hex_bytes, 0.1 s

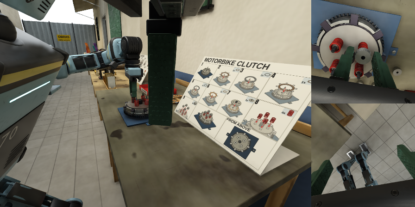R -4 54 60, 0 100 0, -14 0 -99, 110. L -102 206 654, -1 100 0, -37 0 93, 32. Base. Camera 307, 0 36 93, 100 -1 0

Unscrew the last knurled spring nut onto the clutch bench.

800800800800800800000800800800800800800E93800800800
